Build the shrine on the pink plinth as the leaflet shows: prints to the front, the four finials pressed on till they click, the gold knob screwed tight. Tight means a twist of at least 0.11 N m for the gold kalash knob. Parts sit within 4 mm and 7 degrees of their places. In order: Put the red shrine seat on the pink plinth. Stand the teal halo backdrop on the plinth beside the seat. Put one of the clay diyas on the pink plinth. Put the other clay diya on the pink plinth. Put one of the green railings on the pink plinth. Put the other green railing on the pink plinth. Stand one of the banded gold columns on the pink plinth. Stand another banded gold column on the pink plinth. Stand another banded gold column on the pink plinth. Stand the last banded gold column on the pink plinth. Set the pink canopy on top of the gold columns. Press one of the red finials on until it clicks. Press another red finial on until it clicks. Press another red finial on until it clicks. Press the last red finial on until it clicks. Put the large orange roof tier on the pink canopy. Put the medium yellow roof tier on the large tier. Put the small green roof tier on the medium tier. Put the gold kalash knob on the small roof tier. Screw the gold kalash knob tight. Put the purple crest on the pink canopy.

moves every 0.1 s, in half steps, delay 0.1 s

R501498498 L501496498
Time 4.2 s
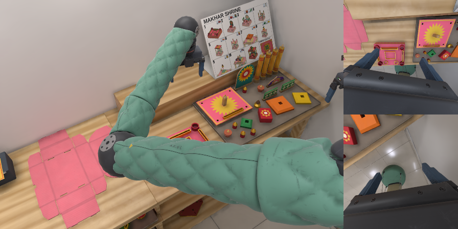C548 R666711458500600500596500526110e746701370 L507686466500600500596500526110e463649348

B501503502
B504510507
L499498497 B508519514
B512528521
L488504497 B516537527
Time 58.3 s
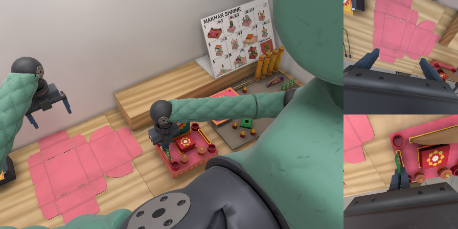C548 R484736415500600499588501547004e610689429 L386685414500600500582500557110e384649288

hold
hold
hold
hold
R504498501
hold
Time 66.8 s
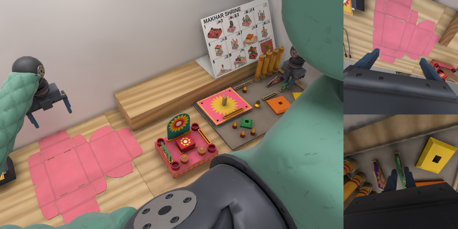C548 R643754527500600500549500413021e693644423 L387685414500600500582500557110e383649288

hold
hold
hold
hold
hold
R500490497
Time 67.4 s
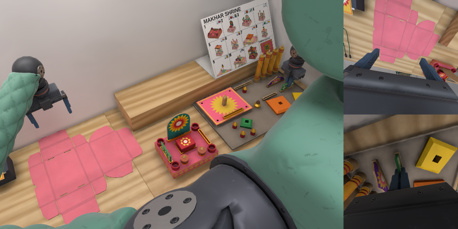C548 R643754527500600500549500413004e693644423 L387685414500600500582500557110e384649288

R500482497
R500468497
R498454493
R485438478500492500500
R464432459500484500500
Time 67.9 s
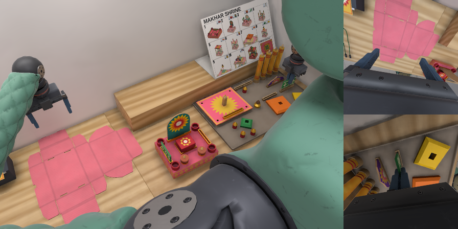C548 R641745525500600500551500414004e697637423 L387685414500600500582500557110e383649288

R446448443500476500500
R433468431500470500500
R427484429500470500500
R426490427500470500500e493506505
R420492422499468501500
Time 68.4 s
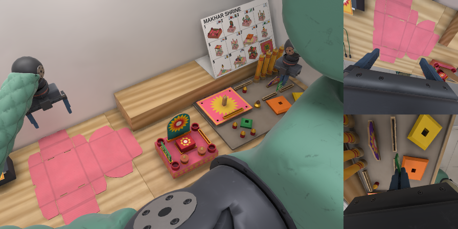C548 R623738508501600501572500431004e702630422 L387685414500600500582500557110e384649288

R420490425499468501500
R420492425500468500500
R417490425500468500500
R416492426499468501500
R416492429499468501500
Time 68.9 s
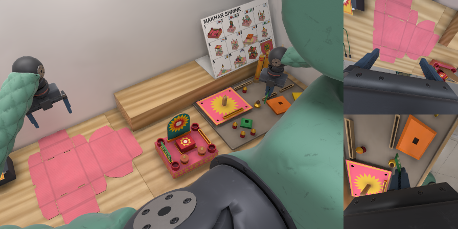C548 R601736488500600500590500455004e700634422 L387685414500600500582500557110e384649288

R414492431500468500500
R414492431500466500500
R412492431500466500500
R410490432500466500500
R413490435500468500500
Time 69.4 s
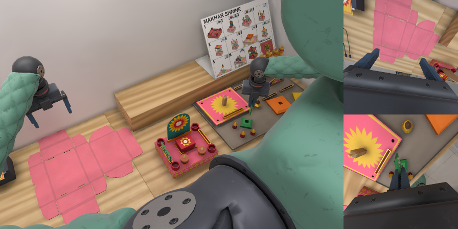C548 R577735470500600500599500485004e691647424 L387685414500600500582500557110e384649288

R412492434500468500500
R408492435500466500500e433560517
R408492438500466500500e427558521
R406492439500466500500
R408492438499468501500
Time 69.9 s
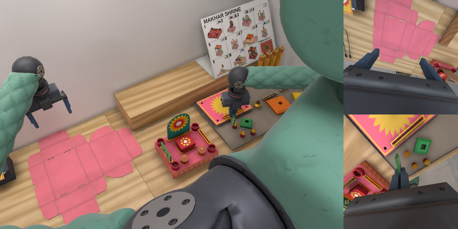C548 R555733455500600500599500514004e679658427 L387686414500600500582500557110e384649288

R411492443500468500500
R417494446500470500500
R421500450500472500500
R427508455500474500500
R450514471500482500500
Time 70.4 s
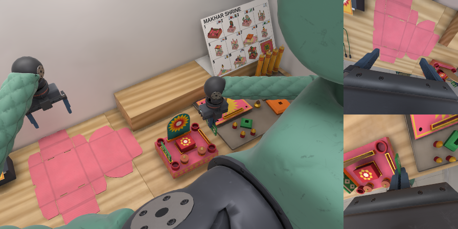C548 R530734440500600500590500543004e656674430 L386686414500600500582500557110e384649288

R474516484500490500500
R493512493
hold
hold
hold
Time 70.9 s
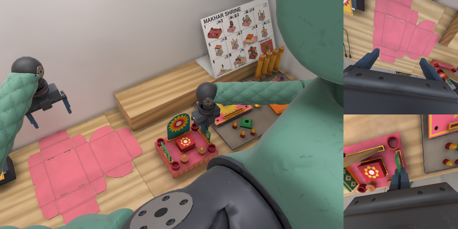C548 R526736438500600500588500547004e652676430 L386685414500600500582500557110e383649288

hold
hold
R503498500
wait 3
R504504498
R504512498
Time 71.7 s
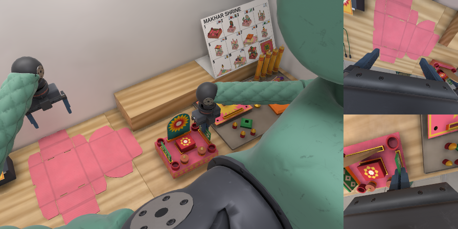C548 R526737438500600500588500547004e653676429 L386686414500600500582500557110e383649288

R503516500
R501516499
R501514499500500503500
R501514499e492500503
R503514500e489500503
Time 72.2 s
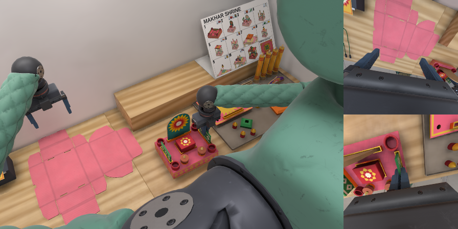C548 R527741438499600500588501547004e653677429 L386686414500600500582500557110e384649288

R501510499
R503506497
hold
hold
R501500499501500499514
hold
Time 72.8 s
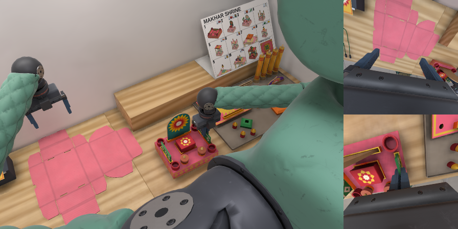C548 R527743439499600500588501547004e653677428 L386686414500600500582500557110e384649288

hold
hold
hold
hold
R503494497
R501486499
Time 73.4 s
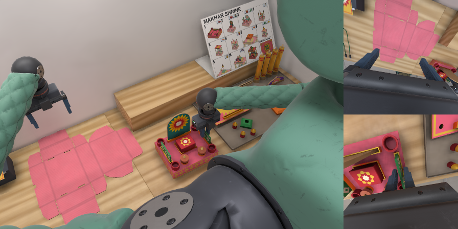C548 R527744438500600500588500547018e653677428 L386686414500600500582500557110e384649288

R501472499
R501458499
R509444508
R521430527500504500500
R538432548499510501523
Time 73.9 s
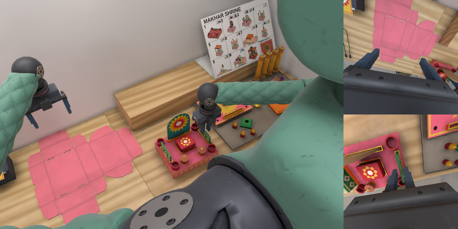C548 R528733440500600500588500547018e655672431 L386686414500600500582500557110e384649288

R554450565500514500500
R562466578500516500500
R562476583500516500500
R562480583500514500500
R565480583500514500500
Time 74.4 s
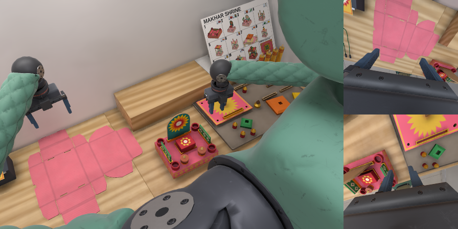C548 R543722460499600500594500535041e668660433 L387685414500600500582500557110e384649288

R565480583500516500500e529458510
R565480583500516500500
R563480582501514499500
R564478585501516499500
R565478583500516500500
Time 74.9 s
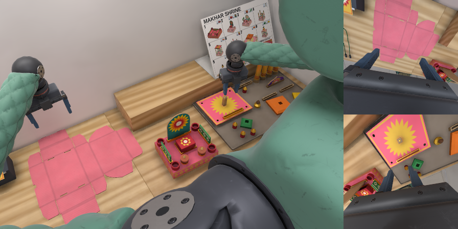C548 R558718481500600500597500523041e676650434 L387685414500600500582500557110e384649288

R562480580500516500500
R565480583501516499500
R562478583503514500500
R563478582501516501500
R565478583500516500500
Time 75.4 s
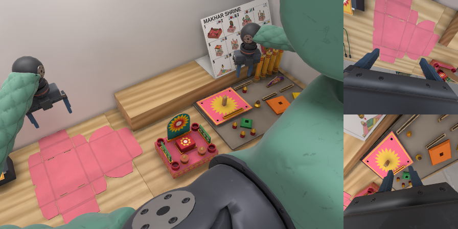C548 R578713506499600500600501507041e683641435 L387685414500600500582500557110e384649288

R563478582501514499500
R562478583501514499500
R563478582501516499500
R563478582503516500500e476498521
R559484575503516500500e473500521
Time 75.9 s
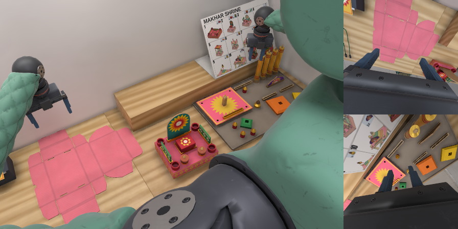C548 R595708530500600500600500492041e682638437 L387685414500600500582500557110e384649288

R554490571501514499500
R542502555500510500500
R524512530500506500500
R510512509
hold
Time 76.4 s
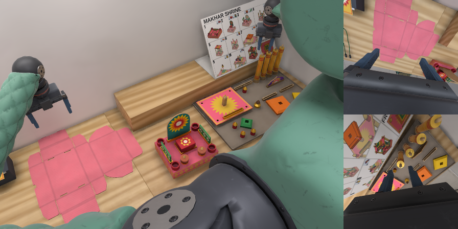C548 R606709544499600499598501483041e678638440 L387685414500600500582500557110e384649288

hold
hold
hold
R500498497
hold
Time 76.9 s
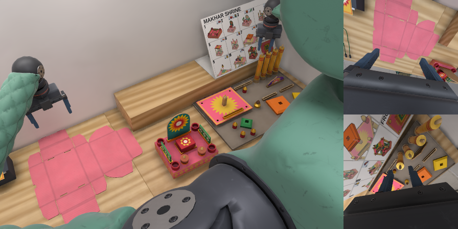C548 R606709545500600500598500483041e678639440 L387685414500600500582500557110e384649288

R498496496
hold
R498496496
hold
hold
R500506497503502500500
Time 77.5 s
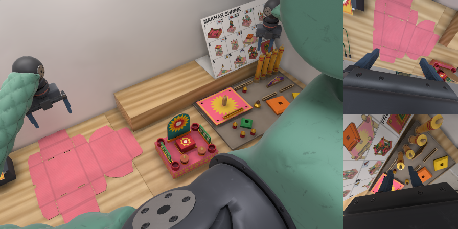C548 R606710545500600500598500483041e678639440 L387685414500600500582500557110e383649288

R498518496
R500536494
R500550497
R498552496
R500542497
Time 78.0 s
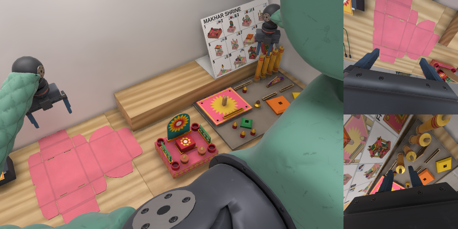C548 R606718544500600501598500482041e676642439 L387685414500600500582500557110e383649288

R500528497
R498514496
R501504496
R501498496
hold
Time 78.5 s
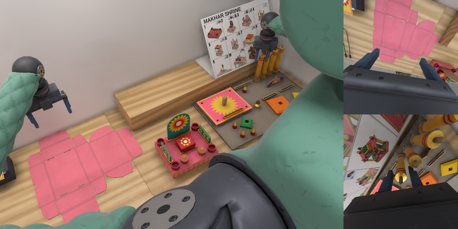C548 R606726544500600501598500482041e675645439 L387685414500600500582500557110e383649288

R500496497500500500460
hold
hold
hold
hold
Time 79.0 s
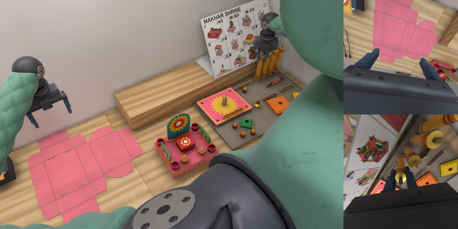C548 R606726544500600501598500482024e674645439 L387685414500600500582500557110e383649288

hold
R500494497
R500486497
R500474497
R500458497
R497442494
R481428485
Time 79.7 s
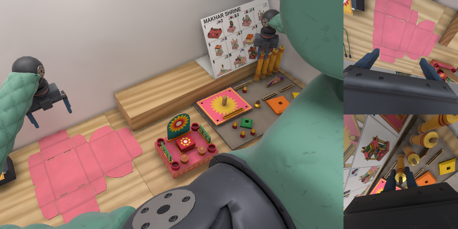C548 R606720544500600501598500482024e676642439 L387685414500600500582500557110e383649288

R461422475e488488516
R437432462e480498517
R420448452e471508517
R411464443
R409470442
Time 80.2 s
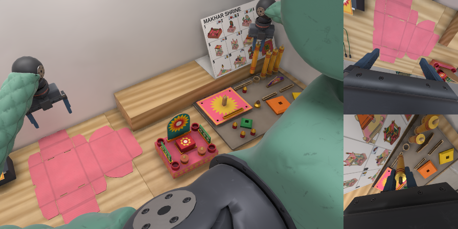C548 R591704536500600501598500482024e676640441 L387685414500600500582500557110e383649288

R409472439
R414472441
R412472436
R415470436
R415470433
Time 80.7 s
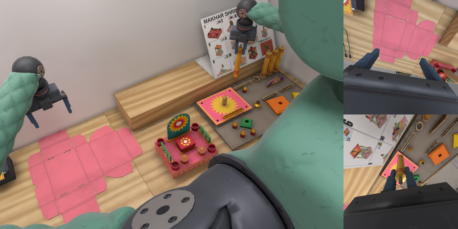C548 R567697520500600501598500482024e668646443 L387685414500600500582500557110e383649288

R413472432e443524518
R416474432
R419472432
R420472430
R424474429
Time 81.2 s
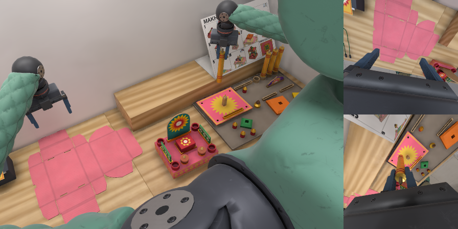C548 R543690502500600501598500482024e656651446 L387686414500600500582500557110e384649288

R421474426
R421472426e429520519
R423472425e435494530
R424472423e438474536
R425470422e435476533
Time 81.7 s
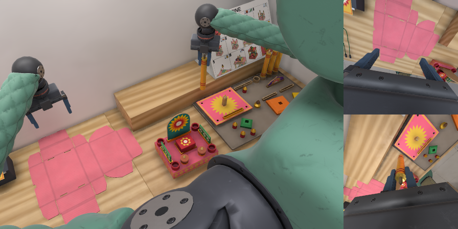C548 R522684483500600501598500482024e641652452 L386686414500600500582500557110e383649288

R430472420e432480530
R431474421e429478530
R430472420e427466533
R432474420e423474528
R434474418e421474525
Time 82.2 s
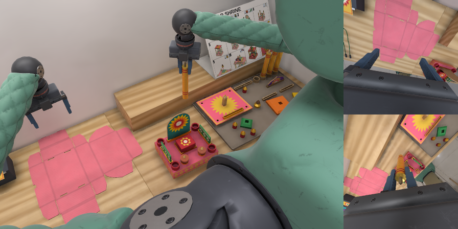C548 R504677464500600501598500482024e628646459 L386685414500600500582500557110e383649288

R435476417e416478521
R435476417e416468521
R435484414e413482513
R439494418e414506500
R456532433e434532486
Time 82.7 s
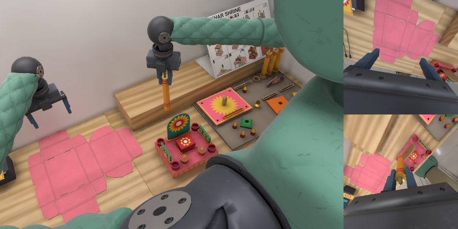C548 R483672439500600501598500482024e603639464 L386686414500600500582500557110e383649288

R474566457e464542481
R490594478e489546479
R501600496
R504596501
R503586500
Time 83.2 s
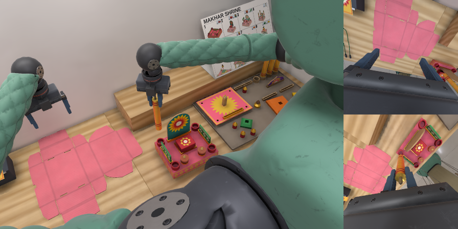C548 R478691431500600501598500482024e600648460 L386686414500600500582500557110e383649288

R503562497
R503538497
R503514500
hold
hold
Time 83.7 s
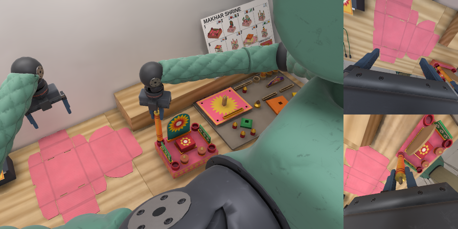C548 R478706431500600501598500482024e602655457 L386686413500600500582500557110e383649288

hold
hold
hold
R506496500
hold
hold
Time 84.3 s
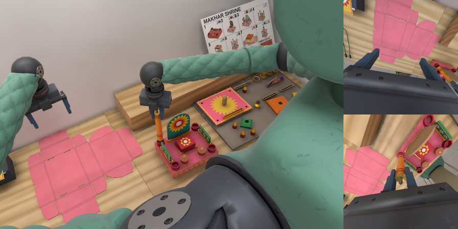C548 R478706432500600501598500482024e602655457 L386686414500600500582500557110e383649288

hold
R503506500
R503516500e490502499
R501520499
R501520499
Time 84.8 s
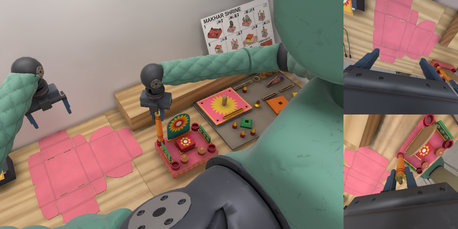C548 R478709432500600501598500482024e602655457 L386686414500600500582500557110e383649288

R503520500
R503520500
R503518500
R504516498
hold
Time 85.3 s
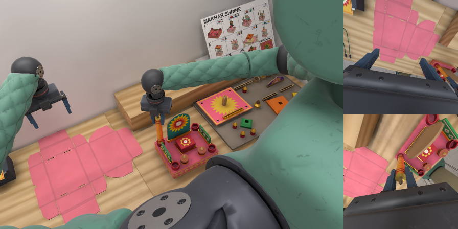C548 R478715432500600501598500482024e603658455 L386686414500600500582500557110e383649288

R503500500
hold
hold
R503500500500500500515
R503500500500500500513
hold
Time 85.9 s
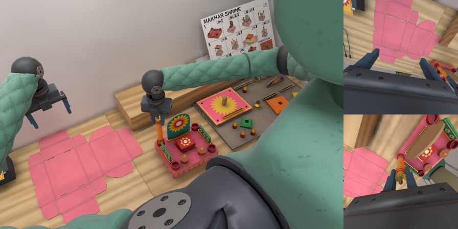C548 R478715432500600501598500482039e603658455 L386686414500600500582500557110e383649288

hold
hold
R503490497
R501482499
R503468500
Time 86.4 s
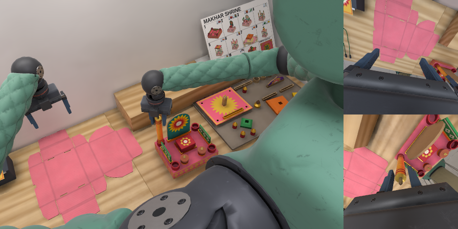C548 R478714432500600501598500482037e603657455 L386686414500600500582500557110e383649288

R503454500
R503446500e489478512
R507444501e491474513
R523438516
R544438535500500500504
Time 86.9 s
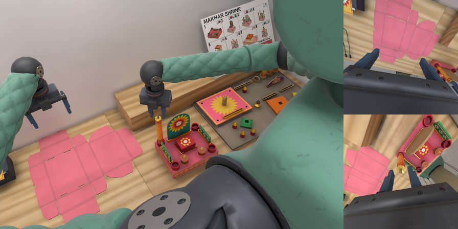C548 R479702432500600501598500482037e604651459 L386686414500600500582500557110e384649288

R565458553
R577482564
R584496568e580474505
R584502568e579472502
R583504570e576472499
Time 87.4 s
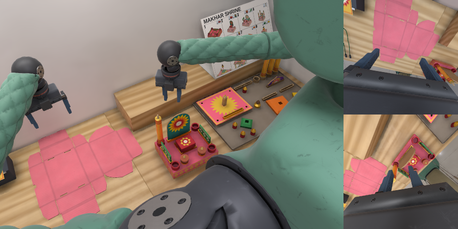C548 R495695446500600501598500482041e621645460 L386685414500600500582500557110e383649288

R584506571
R584506571
R583504570
R584504568
R583504567
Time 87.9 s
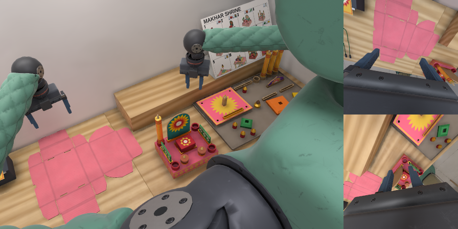C548 R517697466500600501598500482041e644637458 L386686414500600500582500557110e383649288

R581504568e550474489
R580504567e546470491
R583504570
R580504567
R583504567
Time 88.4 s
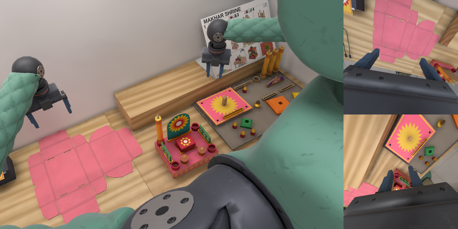C548 R540698485500600500598500482041e662629454 L387685414500600500582500557110e383649288

R583504567
R580502567500500500500
R580502567
R580504567e515484495
R581504568e511486497
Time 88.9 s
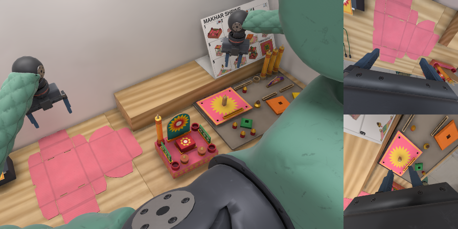C548 R564701506500600500598500482041e677621448 L387685414500600500582500557110e384649288

R581502568e508492497
R578504566e506498497
R580502564e504496498
R583502567e499498501
R580502567e493502505
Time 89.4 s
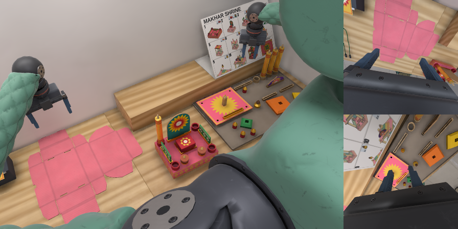C548 R587702525500600500598500482041e682617445 L387685414500600500582500557110e383649288

R580504567
R581504568
R578504566
R571508559
R560514549
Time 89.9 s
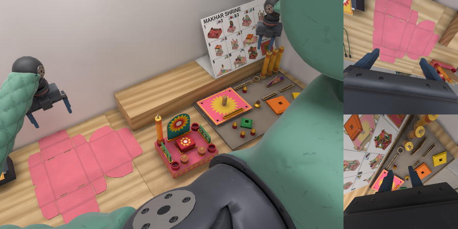C548 R606704542500600500598500482041e683617444 L387685414500600500582500557110e383649288

R540518531
R520518513
R506510503
hold
hold
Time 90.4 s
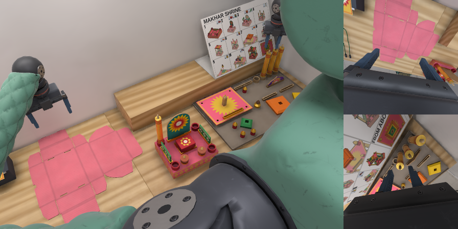C548 R616710550500600500598500482041e681619445 L387685414500600500582500557110e383649288

hold
hold
hold
R497496494
R494494495
hold
